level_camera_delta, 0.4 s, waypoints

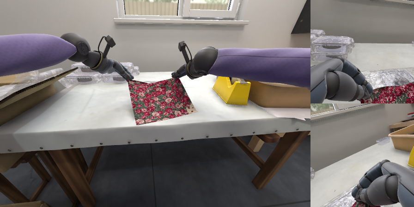R 88 127 510, -63 54 55, 66 1 75, 0, tips 18 40 106, 26 41 107, 7 41 107. L -109 127 469, 67 72 16, 24 0 -97, 0, tips 17 -39 106, 26 -41 107, 7 -41 107. Head -6 27. Camera 989, 0 47 88, 100 0 0

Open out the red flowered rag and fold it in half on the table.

R499407457503486502500t504532481i500478484m500487492 L494400479t502482493i500512493m500508495
